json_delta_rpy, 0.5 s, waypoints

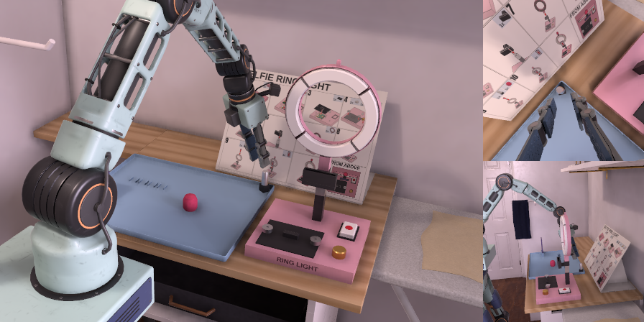R 641 -75 120, 30 -17 -94, -52 -86 -1, 32. Base. Camera -559 -526 754, 82 34 -45, 41 -91 5

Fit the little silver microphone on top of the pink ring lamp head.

{"arm": {"position": {"x": 26.8, "y": -7.8, "z": -59.0}, "rotation": {"roll": -0.7, "pitch": 0.2, "yaw": -0.5}}}
